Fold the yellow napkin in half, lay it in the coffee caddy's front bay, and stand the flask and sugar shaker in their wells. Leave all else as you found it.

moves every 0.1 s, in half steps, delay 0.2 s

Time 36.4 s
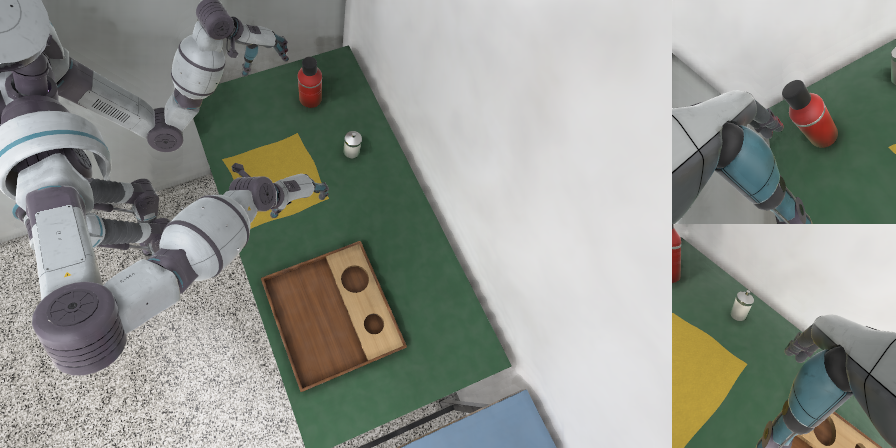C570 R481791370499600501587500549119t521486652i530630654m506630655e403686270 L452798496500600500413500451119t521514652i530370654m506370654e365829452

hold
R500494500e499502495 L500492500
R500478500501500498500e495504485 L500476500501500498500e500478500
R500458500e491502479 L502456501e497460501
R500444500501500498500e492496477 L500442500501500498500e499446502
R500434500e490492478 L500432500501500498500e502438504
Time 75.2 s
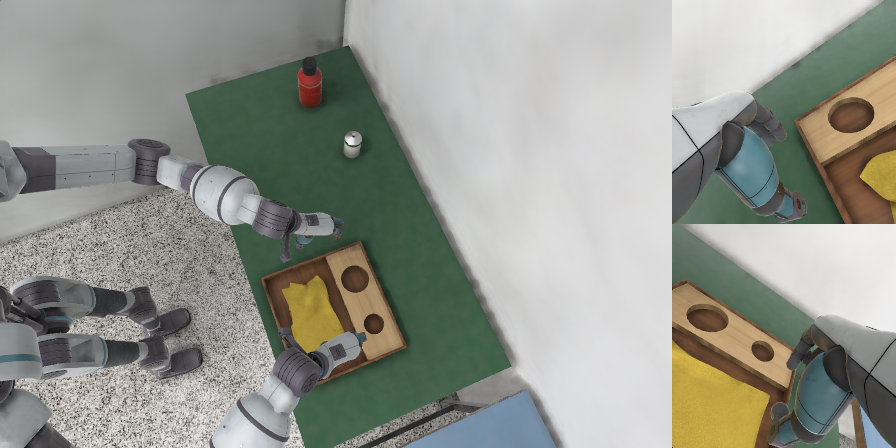C570 R512813272505600502592495538035t522521640i523596642m509555592e415767169 L496817354499600499406499465085t521495653i529391655m506388654e373787401

R485466487503498495500t500499501 L493468613t500499500i500501500m500502500
R485476487503498495500t502499501 L493468613t500497500i500502500
R484486488502498497500 L493470613502502501500t500501500i500498500e472468557
R486488488502498497500 L493468613e473464556
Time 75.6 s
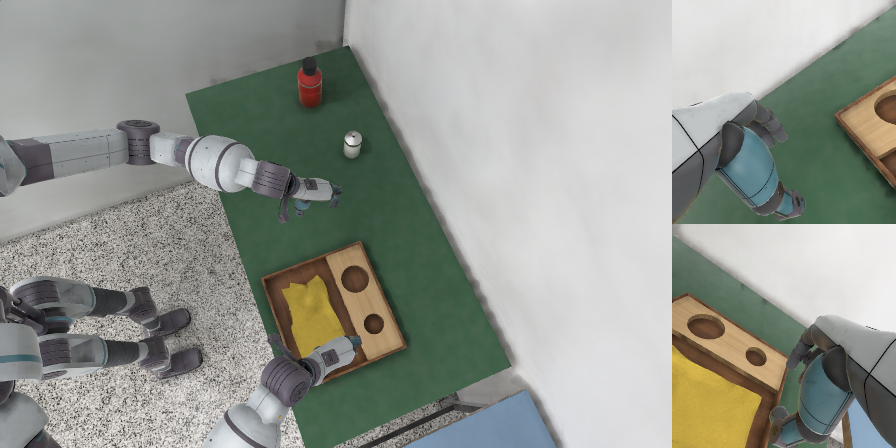C570 R509804269509600504592490539037t521519643i523598645m509555592e412761163 L495811378499600499406499466078t521491653i530394655m506391655e367782414

R485492489502498497500 L493468613e471466550
R486490488503498495500 L493468613e472468544
R485494489503498495500e486474476 L491468612498500499500e473468542
R485492489503498495500e488474477 L494468612
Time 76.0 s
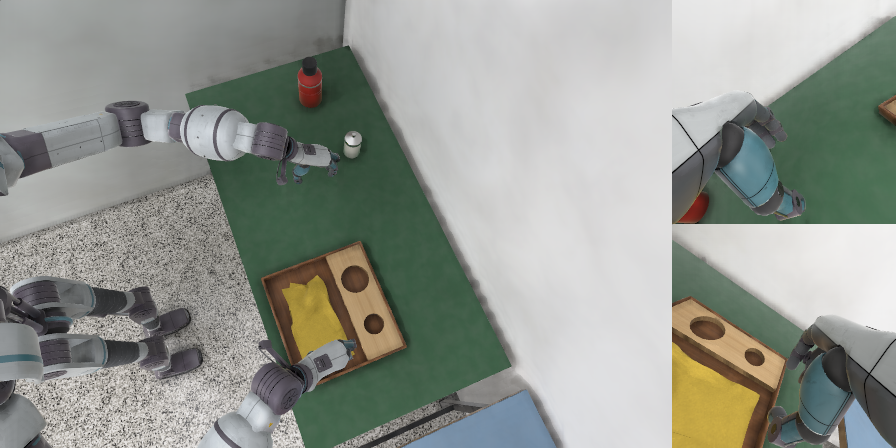C570 R506802266512599506591487540038t522518643i523598645m509555592e409757158 L494804402499600500406499467079t521492653i530392655m506391655e361775425

R485492489502498497500 L493466613501502498500
R486494488502498497500 L494470612
R486490488501498494500 L494466612
R486490488 L493466613
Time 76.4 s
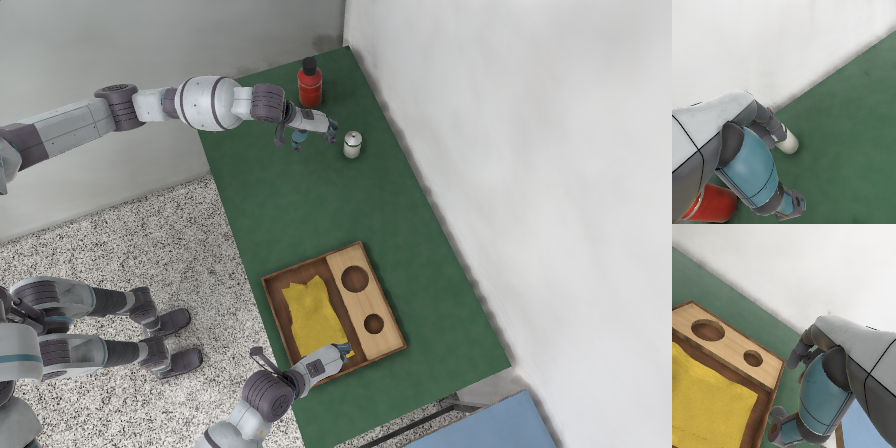C570 R503800264516598508590483541038t523518643i523598645m509555592e406753153 L492798425499600499405499467080t521492653i530392655m506391655e357769433

R485494489502498497500 L491470612
R487492490503498495500 L493470613500502500500
R485492489503498495500 L494468612e499458522
R485492489503498495500 L493466613
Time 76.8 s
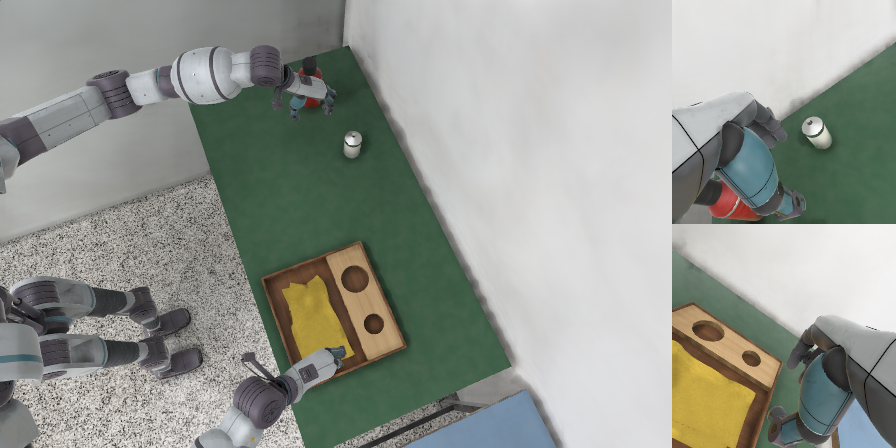C570 R500798261519598509588479542038t523518643i523598645m509555592e403748149 L491791449499600499405499468080t521492653i530392655m506391655e355762439

R486492488 L493466613501500498500
R485494489502498497500 L494470612
R486492488503498495500 L493472609503502499500
R484492488503498495500 L493476604
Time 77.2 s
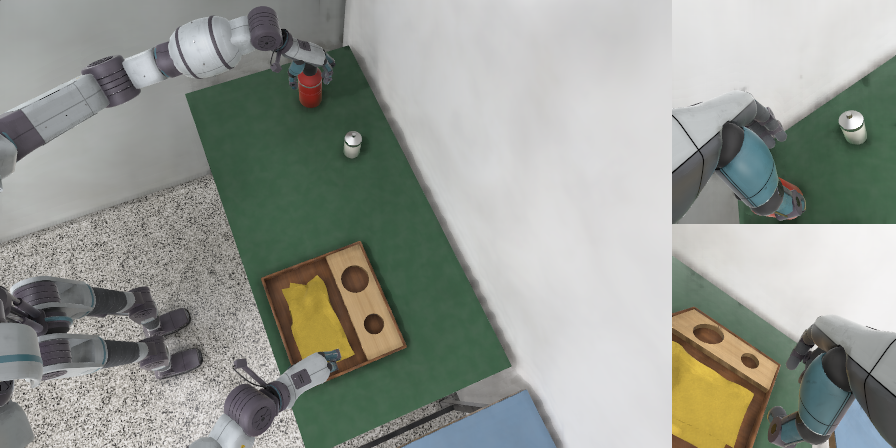C570 R497797259522597511587475542038t523518643i523598645m509555592e399742145 L489784473499600499405499469080t521492653i530392655m506391655e356753443

R479494484504498493500 L493500584
R475496479503496490500e486426476 L497520558
R476500482502496492500e493424480 L498534531
R484500488503498495500e498442487 L500530512
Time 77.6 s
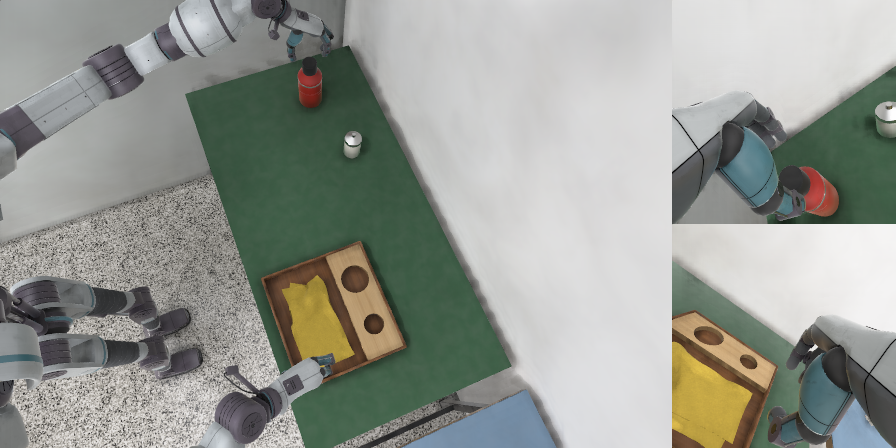C570 R494795256527595514585470543038t523518643i523598645m509555592e396734141 L488780494500600499405499470080t521492653i530392655m506391655e361745444

R490504494e499474495 L500526500
hold
L502496501
hold
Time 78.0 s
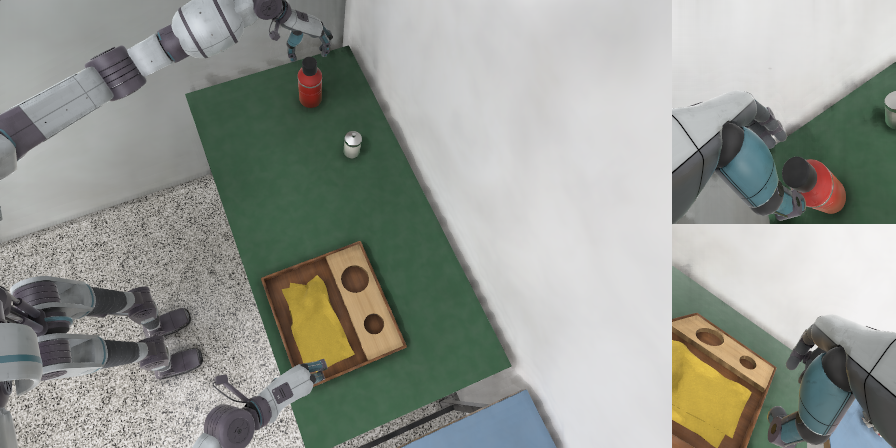C570 R491795253530594516583466543038t523518643i523598645m509555592e395722137 L488787498499600500405499470080t521492653i530392655m506391655e362746443

L500502500t500499500i500501500m500502500
L500508500t500496500i500504500m500505500
L500516500m500505500
L501532498t500496500i500505500m500505500
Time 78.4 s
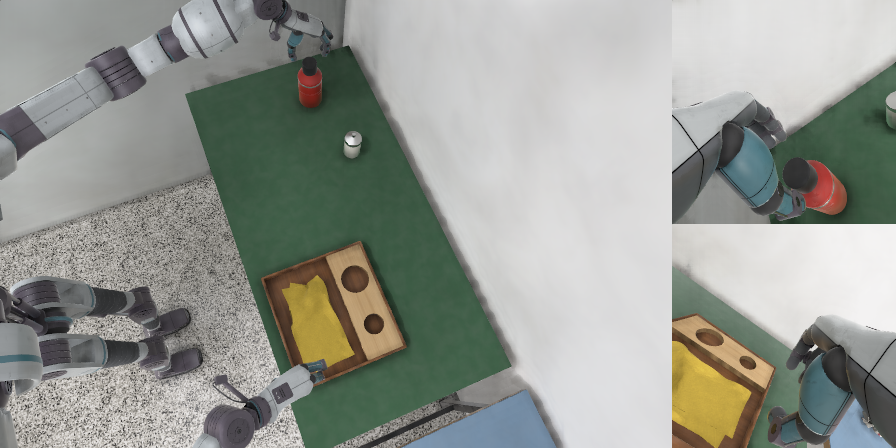C570 R491795253530594516583466543038t523518643i523598645m509555592e395722137 L488786498500600500405500470079t521492653i530392655m506392655e362746443

L501544498t500496500i500505500m500505500
L500550500t500496500i500505500m500505500
L502546501t500496500i500505500m500505500
L500536500t500496500i500505500m500505500
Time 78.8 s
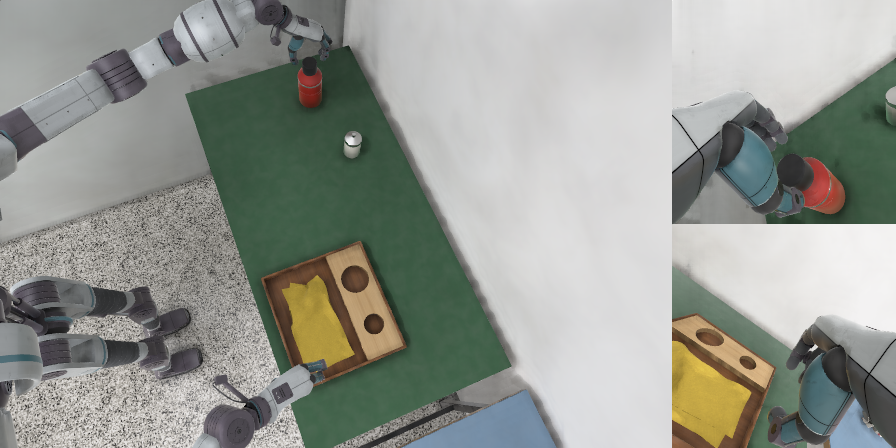C570 R491795253530594516583466543038t523518643i523598645m509555592e395722137 L488791498500600500405500470070t522488653i530397655m506397655e362748442

L500524500t500496500i500505500m500505500
L500510500t500496500i500505500m500505500
Lt500496500i500505500m500505500
L498502499t500496500i500506500m500505500
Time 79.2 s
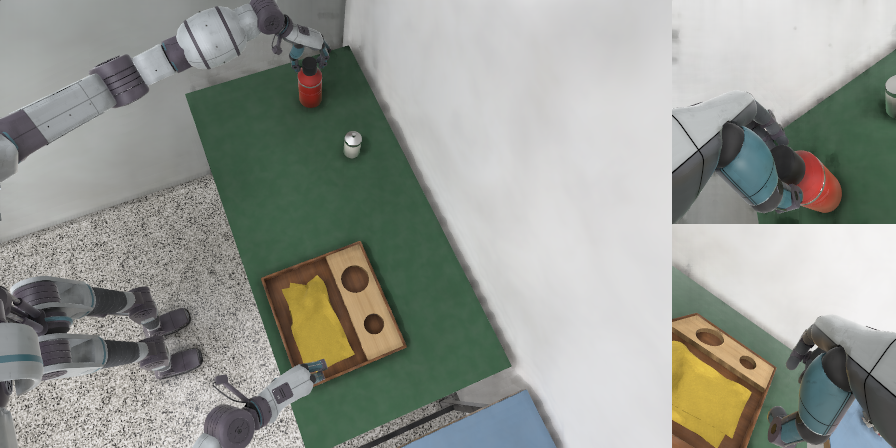C570 R491795253530594516583466543038t523518643i523598645m509555592e395722137 L488800498500600500405500470057t522482653i530404655m506405655e362751440

Lt500496500i500505500m500505500
Lt500496500i500502500m500501500
Lt500495500i500499500m500499500
Lt499500500i500501500m500501500
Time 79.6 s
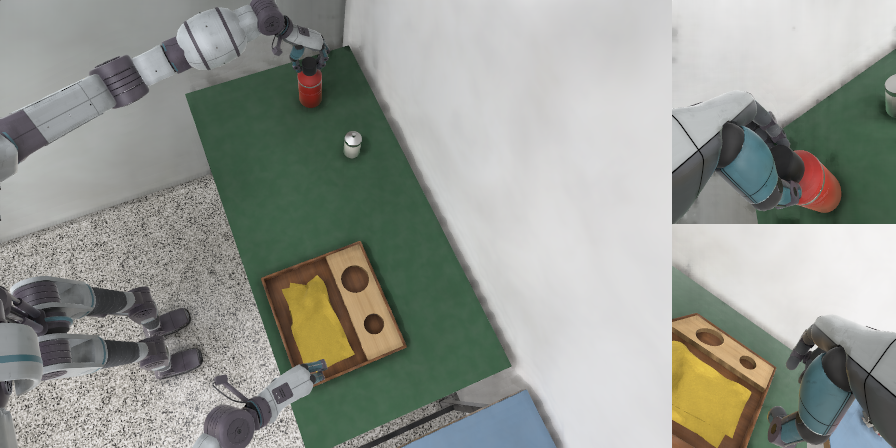C570 R491795253530594516583466543038t523518643i523598645m509555592e395722137 L488800498500600500405500470046t522478653i530410655m506411655e362751440

Lt500490498i500509498m500506498
Lt501479495i500517496m500510497
L500498500t503470492i500521494m500511496
L500490500
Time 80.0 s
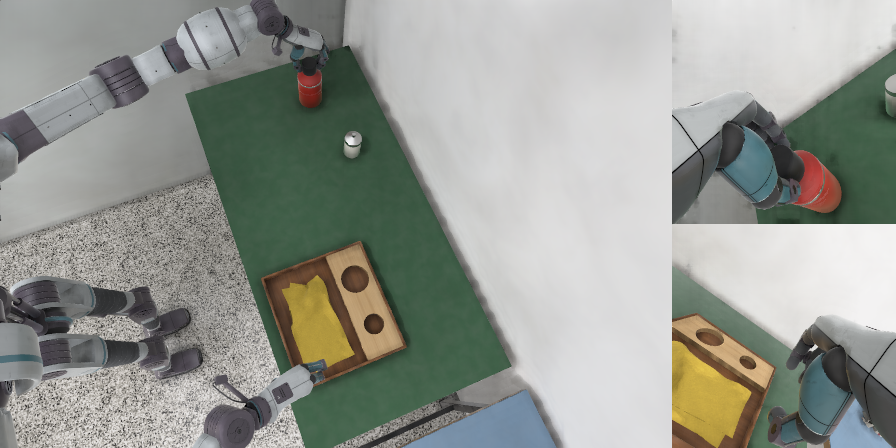C570 R491795253530594516583466543038t523518643i523598645m509555592e395722137 L488800498500600500405500470043t521475653i530411655m506411655e362751440

L500476500t502471492i499521495m500512497
L500456500
L500446500i499520495
R498500499 L500450500
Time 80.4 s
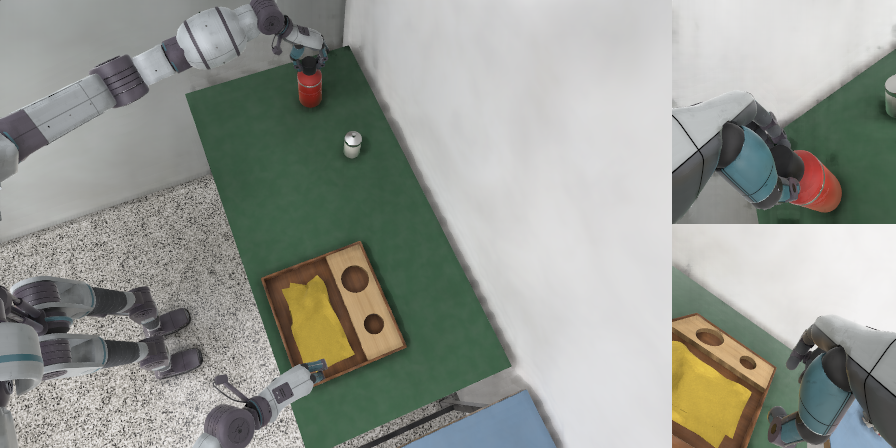C570 R491795253530594516583466543038t523518643i523598645m509555592e395722137 L488800498499600500405499470040t522473653i530413654m506412654e362751440

L501464498
L501482498e496490507
Le495494504
hold
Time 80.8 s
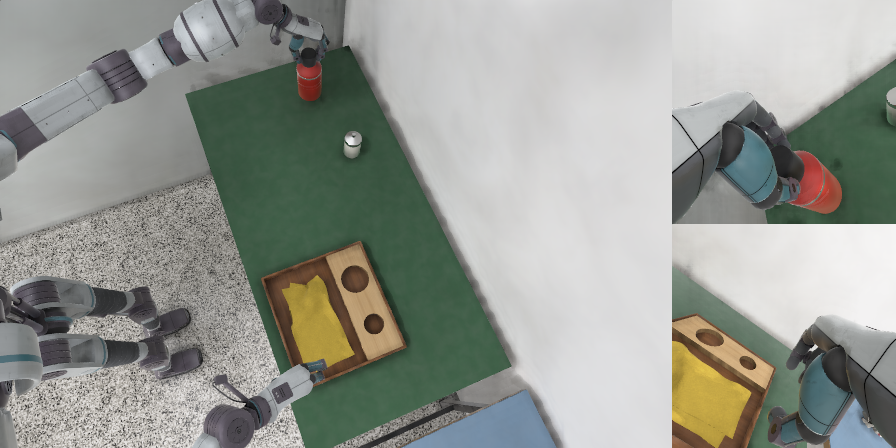C570 R491795253530594516583466543038t523518643i523598645m509555592e395722137 L488790498500600500405500470040t522474653i530413655m505413654e362748442

hold
hold
hold
L502496485
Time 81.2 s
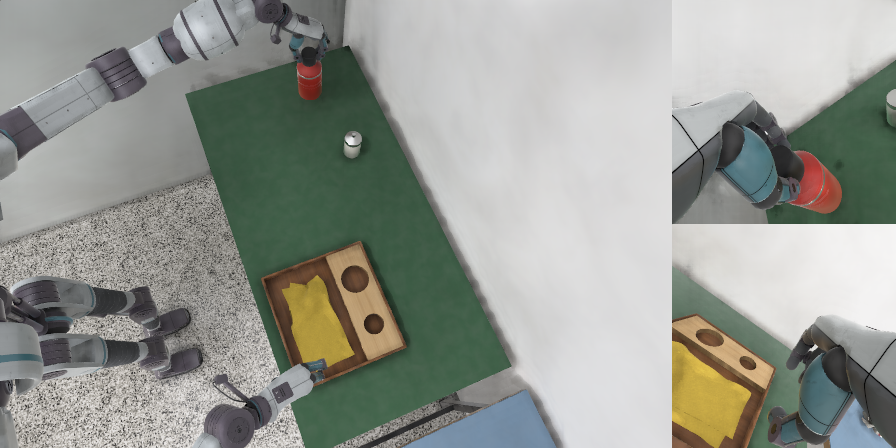C570 R491795254530594516583466543038t523518643i523598645m509555592e395722138 L488789498500600500405500470040t522474653i530413655m505413654e362747442

L504494465
L509492436
L511490412
L514488395
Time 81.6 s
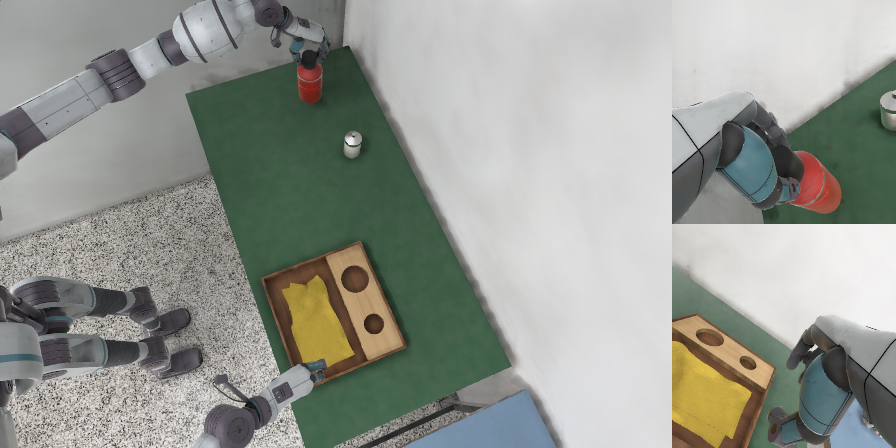C570 R491795254530594516583466543038t523518643i523598645m509555592e395722137 L489789495500600500405500470040t521474653i530413655m505413654e361748442

L514490391
L515488389
L516488387e502516489
L518490388e508514486
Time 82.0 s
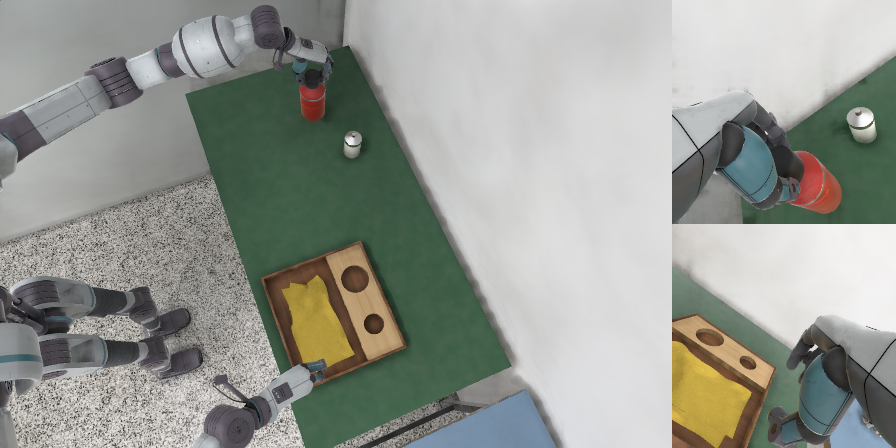C570 R491795253530594516583466543038t523518643i523598645m509555592e395722137 L492787472500600501405500470040t521474653i530413655m505413654e357754441

L520492389e514516483
L523496388e522520478
L524496389e527518474
L526496390e530516471
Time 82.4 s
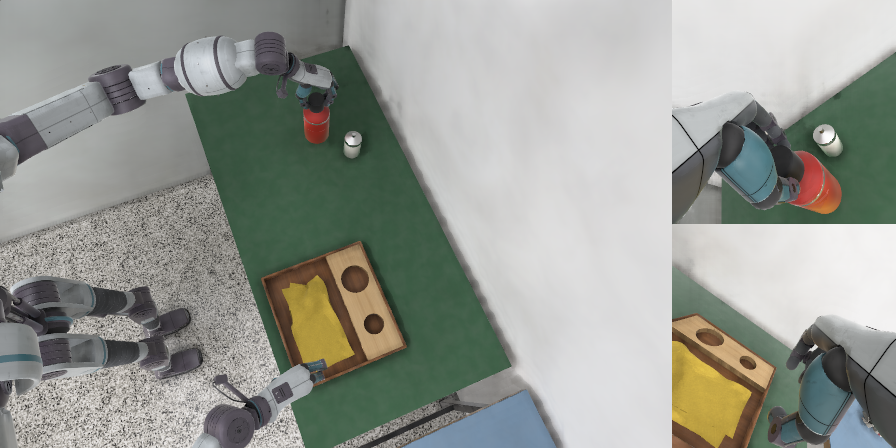C570 R491795253530594516583466543038t523518643i523598645m509555592e395722137 L495786448500600500405500470040t521474653i530413655m505413654e359758439

L526496390e534514469
L524500389e536516465
L527498389e540514463
L529498390e544512460
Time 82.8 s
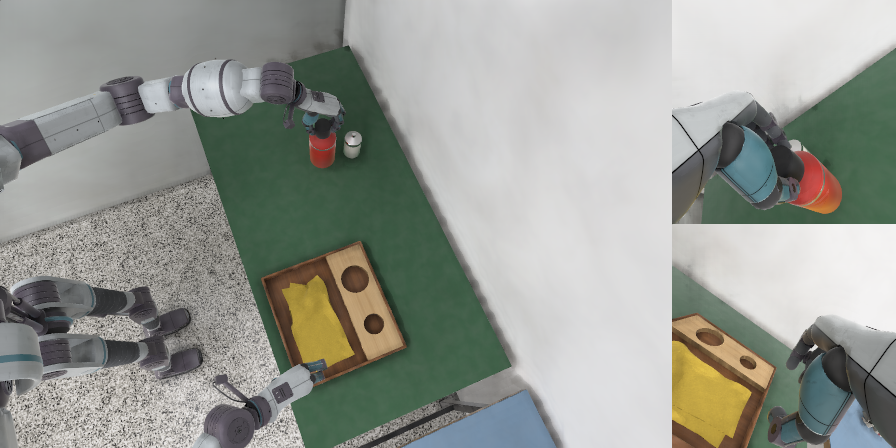C570 R491795253530594516584466543038t523518643i523598645m509555592e395722137 L501786425500600500405500470040t521474653i530413655m505413654e365762433

L529500390e545512457
L528498391e545510454
L531498391e547508451
L529500390e548508449
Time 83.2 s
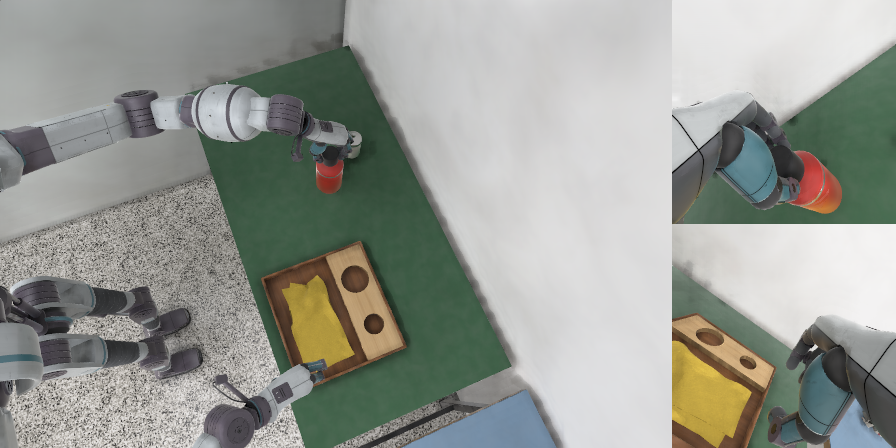C570 R491795253530594516583466543038t523518643i523598645m509555592e395722138 L506786402500600500405500470040t521474653i530413655m505413654e374765424

L529500390e547506446
L528500391e546504444
L530498392e548500440
L530500392e548500437
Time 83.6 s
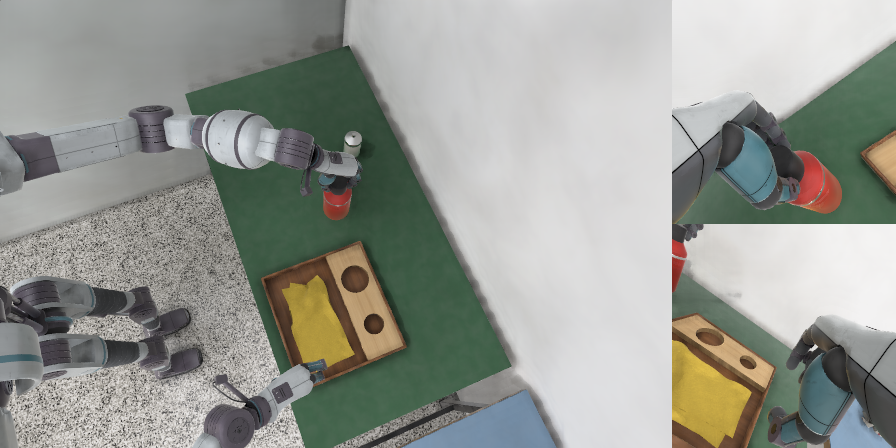C570 R491795253530594516583466543038t523518643i523598645m509555592e395722138 L513786379500600500405500470040t521474653i530413655m505413654e384767413

L531498391e548498437
L529498390e545496434
L528502391e544496431
L528500391e543492430
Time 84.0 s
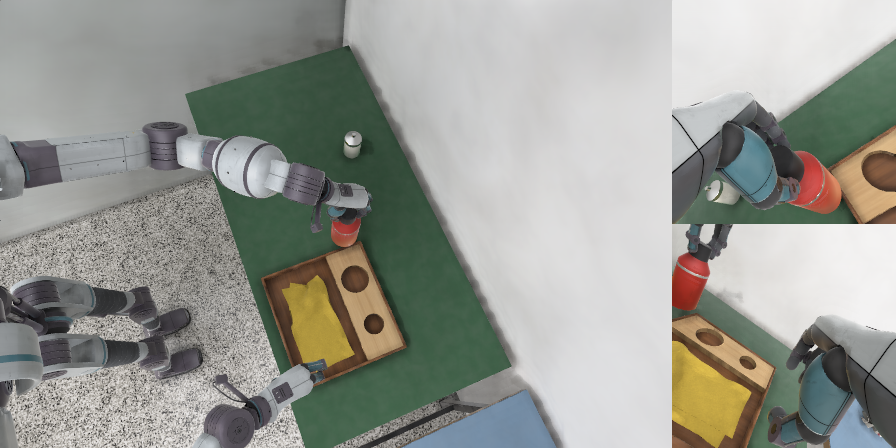C570 R491795253530594515583466543038t523518643i523598645m509555592e395722138 L519786357500600500405500470040t521474653i530413655m505413654e394766400

L528500396e541490429
L524506410e532492436
L519512428e521496447
L511516453e510502467
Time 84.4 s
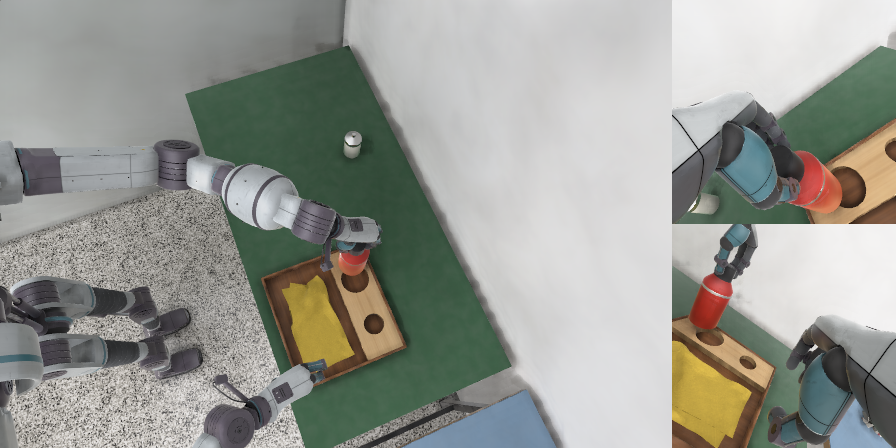C570 R491795253530594516583466543038t523518643i523598645m509555592e395722138 L525787334499600500405500470040t521474653i530413655m505413654e403765385

L505510475e505504482
L501504494e500502496
L501500498
hold
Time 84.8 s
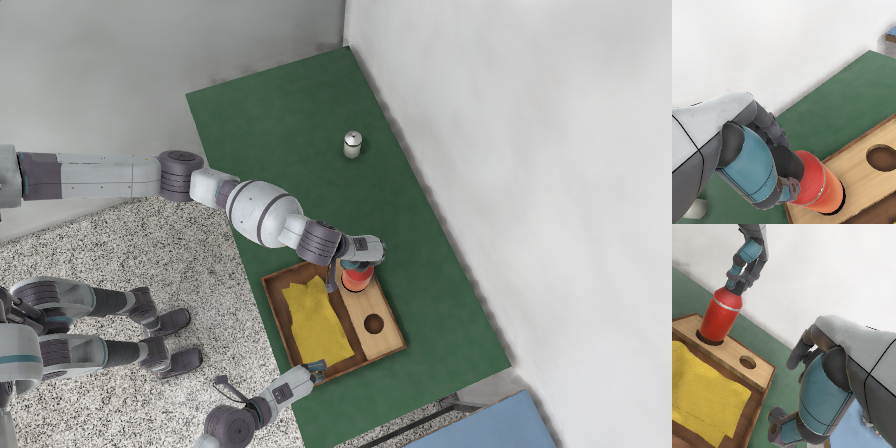C570 R491795253530594516583466543038t523518643i523598645m509555592e395722137 L527791326500600500405500470040t521474653i530413655m505413654e406765377

hold
L498502499
L498506499
L496516500
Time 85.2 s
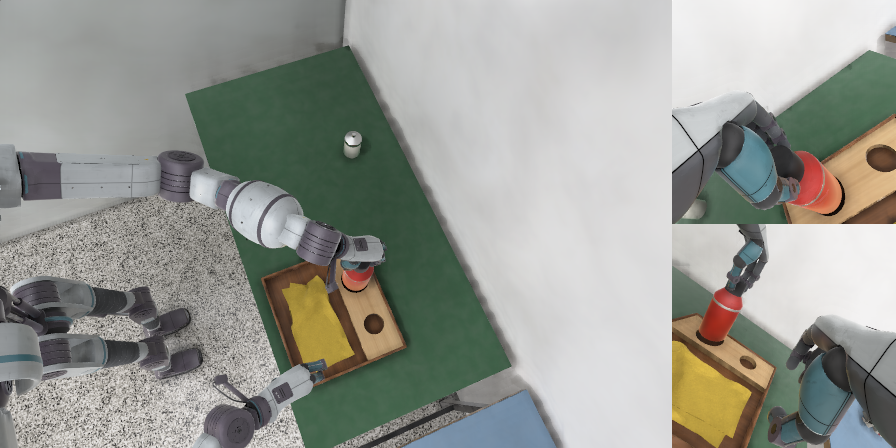C570 R491795253530594516583466543038t523518643i523598645m509555592e395722138 L527791326500600500405500470040t521474653i530413655m505413654e406765377

L496522500
L497526501
L500526500
L500520500
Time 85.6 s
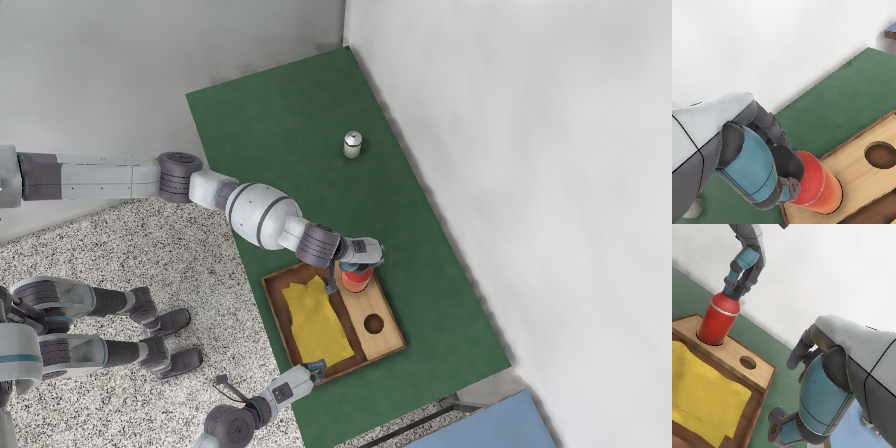C570 R491795253530594516583466543038t523518643i523598645m509555592e395722137 L526794325500600500405500470040t521474653i530413655m505413654e405767377

L500512500
hold
hold
hold
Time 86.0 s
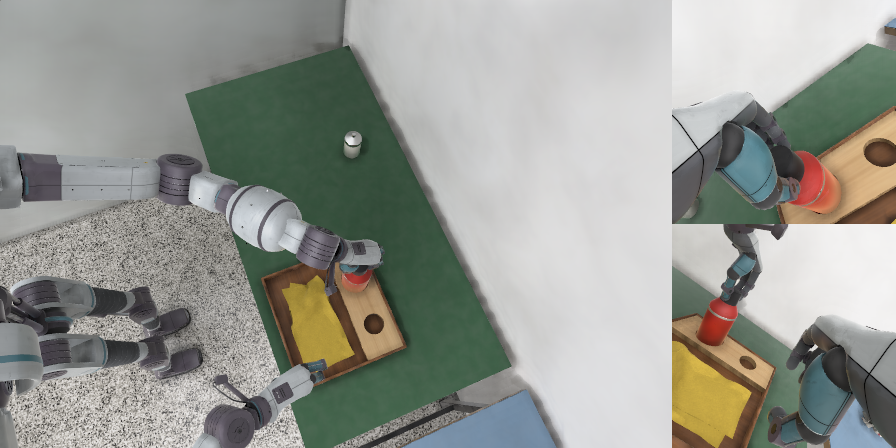C570 R491795253530594516583466543038t523518643i523598645m509555592e395722137 L527799325500600500405500470040t521474653i530413655m505413654e404768376

hold
L500504500t501485497i500510498m501506498
Lt500501500i500501500m500501500
Li500499500m500499500
hold
Lt500499500i500499500m500499500
Lt500501500i500499500m500499500
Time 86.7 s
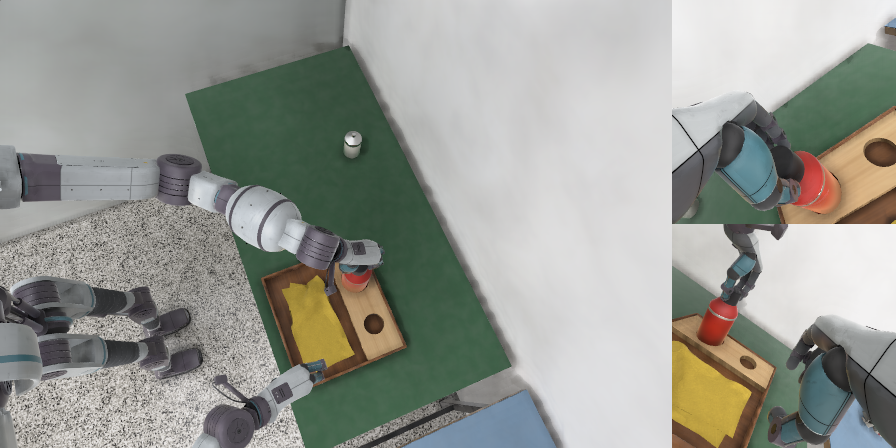C570 R490795253530594516583466543038t523518643i523598645m509555592e395722137 L526799326500600500405500470042t521476653i530413655m505413655e404768376

Lt500504500i500495500m500495500
Lt500508500i500490500m500490500
L500498500t500510500i500489500m500489500
Lt500507500i500492500m501492500
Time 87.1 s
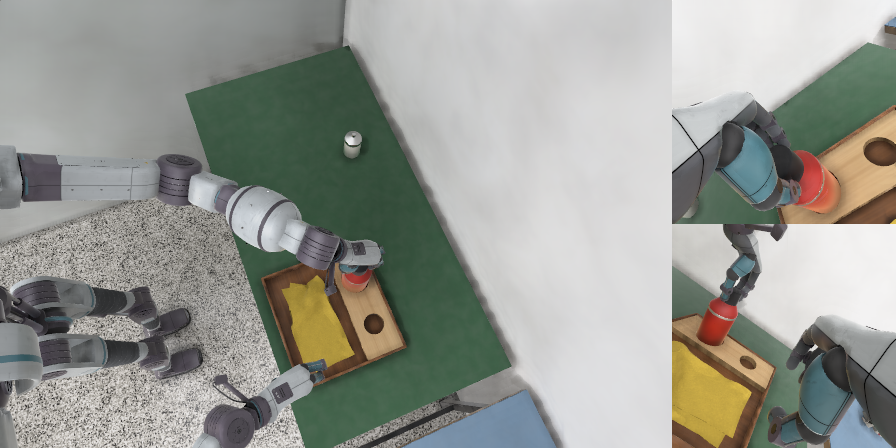C570 R491795253530594516583466543038t523518643i523598645m509555592e395722137 L526799326500600500405500470047t521477653i530410655m505410655e404769376

Lt500503500
hold
hold
hold
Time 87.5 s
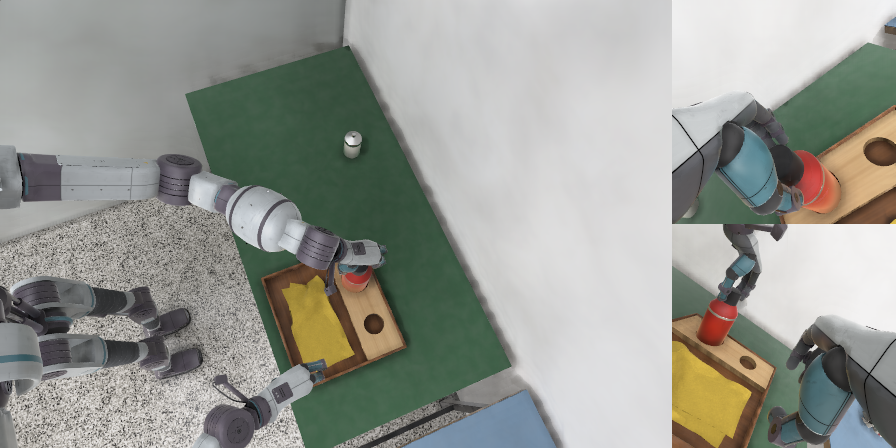C570 R491795253530594516583466543038t523518643i523598645m509555592e395722137 L526799326500600500405500470067t521486653i530398655m506398655e404769376

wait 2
L500490500t500502500i500497500m500497500
L500476500t500506500i500494500m500493500
L499454502t500509500i500491500m500491500
L499442506t500511500i500490500m500490500
L499446525m500493500e508476523
L500464548e498480536
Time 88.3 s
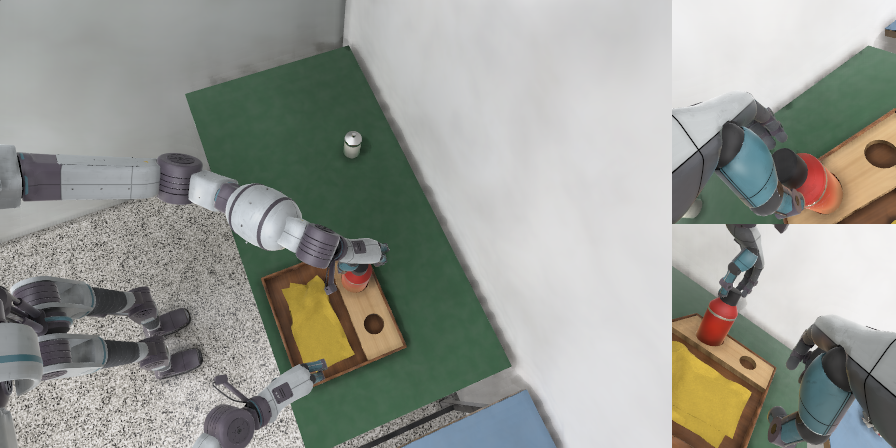C570 R491795253530594516583466543038t523518643i523598645m509555592e395722137 L526794326500600500405500470079t521492653i530392655m506392655e405767377

L498486580499498502500e486492548
L500500601e477500556
L500512613500498500500e471504559
L500512613500498500500e469502558
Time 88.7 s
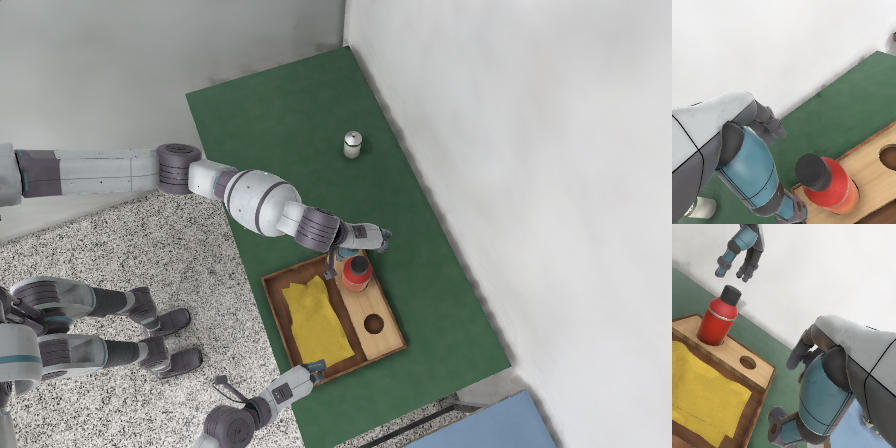C570 R491795253530594516583466543038t523518643i523598645m509555592e395722137 L526786335500600500405500470093t521499653i530386655m506385655e404763383

L498512612e471500555
L498514612500498500500e470500552
L498514612500496500500e471498550
L500510613e473494547
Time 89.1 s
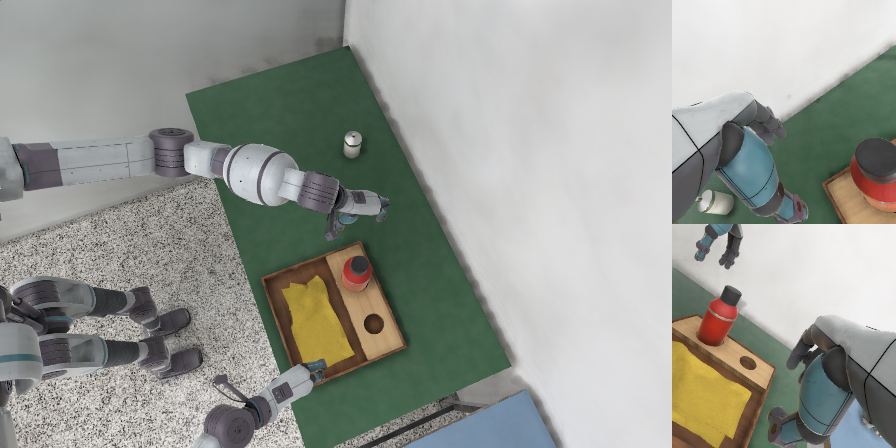C570 R491795253530594516583466543038t523518643i523598645m509555592e395722137 L526788358500600500405500468094t521500653i530386655m506385655e399764395

L499514615e472494544
L500514613500498500500e474492541
L500514613e477490540
L500512613501498498500e479490536
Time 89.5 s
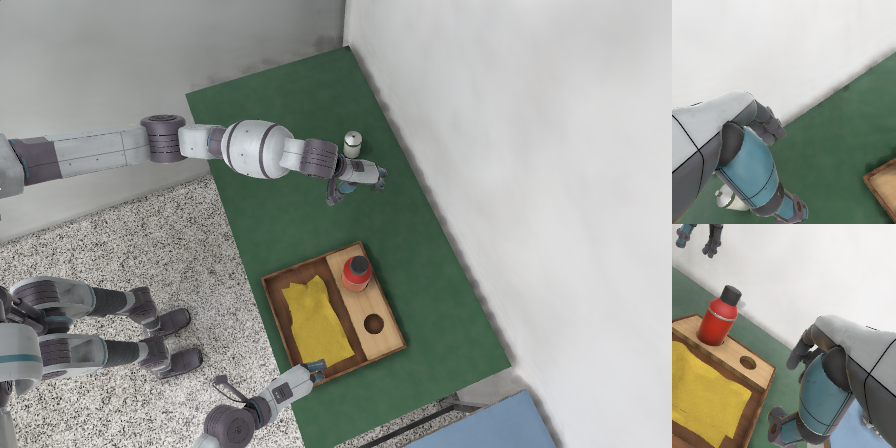C570 R491795253530594516583466543038t523518643i523598645m509555592e395722137 L526791382499600500406499467094t521500653i530386655m506385655e393763405

L498514612501498498500e479488532
L499510615501496498500e483484529
L500510613e487482527
L498516612500498500500
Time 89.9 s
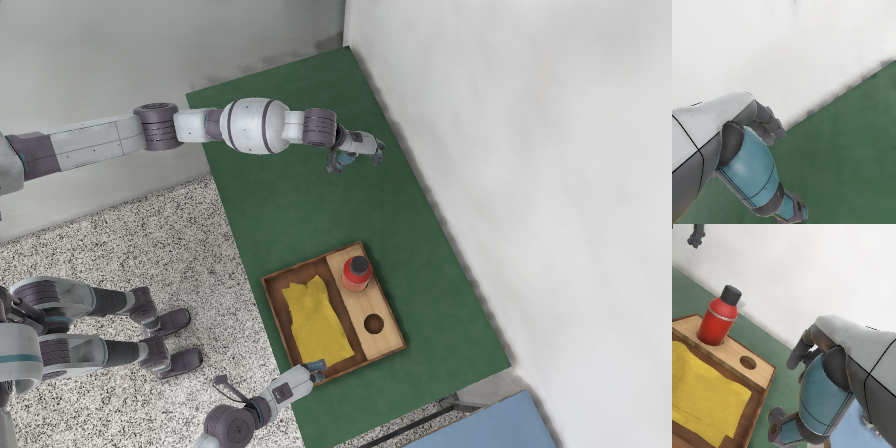C570 R491795253530594516583466543038t523518643i523598645m509555592e395722137 L526794406500600500406500466094t521500653i530386655m506385655e389760412

L500516608
L499518606501498498500
L499532582
L498546556501498498500
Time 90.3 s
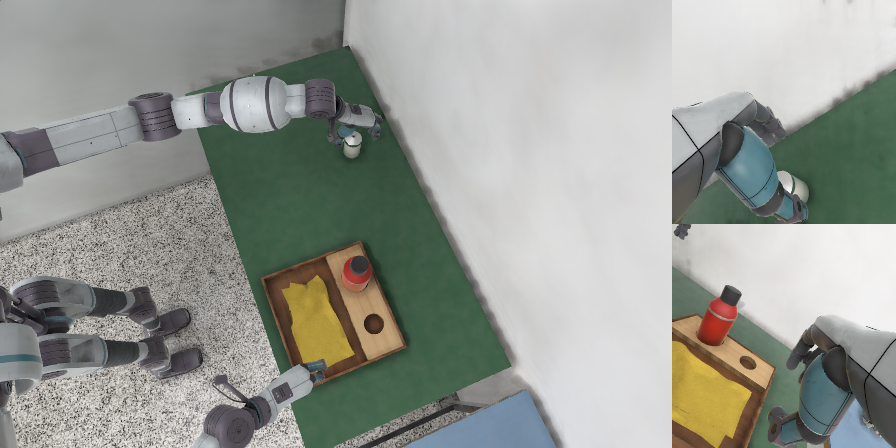C570 R491795253530594516583466543038t523518643i523598645m509555592e395722137 L526797429499600500407499464094t521500653i530386655m506385655e388756417

L500544528
L501536510
L503518499
hold
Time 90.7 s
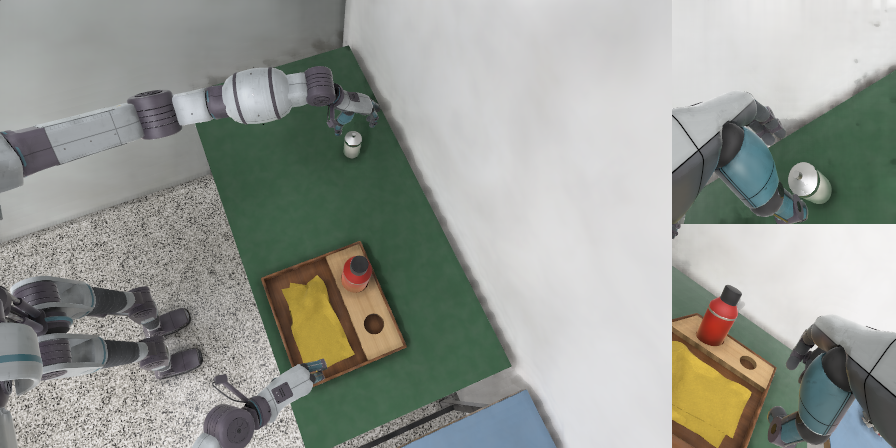C570 R491795253530594516583466543038t523518643i523598645m509555592e395722138 L526805442500600499407499463094t521500653i530385655m506385655e388755417

L498500499
hold
L500504500t500498500m500501500
L500510500t500495500i500504500m500505500
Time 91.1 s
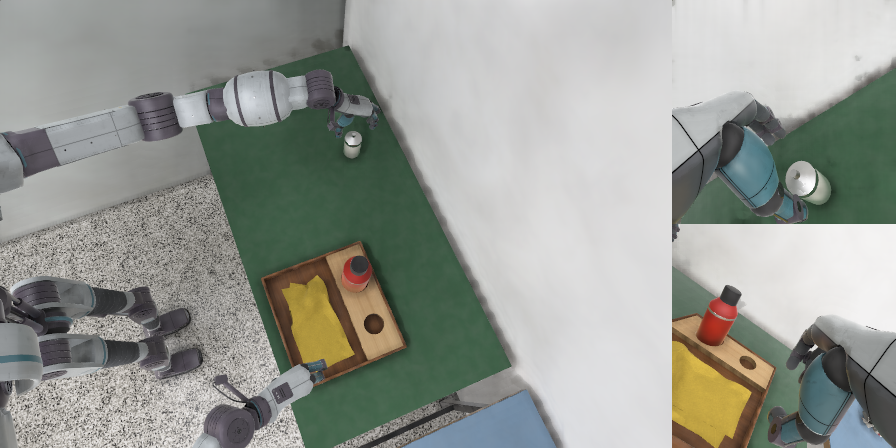C570 R491795253530594516583466543038t523518643i523598645m509555592e395722137 L526807442500600500407500463094t521500653i530385655m506385655e388756417

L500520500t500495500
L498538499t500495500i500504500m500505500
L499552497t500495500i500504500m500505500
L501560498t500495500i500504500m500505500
